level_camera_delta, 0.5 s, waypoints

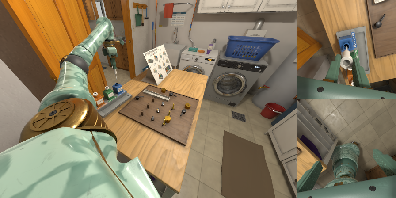R 354 228 22, 0 100 0, 57 0 -82, 110. L -229 248 644, -1 100 1, 51 1 -86, 25. Base. Head 55 39. Camera 489, 0 63 78, 100 0 0

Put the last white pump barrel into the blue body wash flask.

R501501500 L494561497499500500497 B500500500
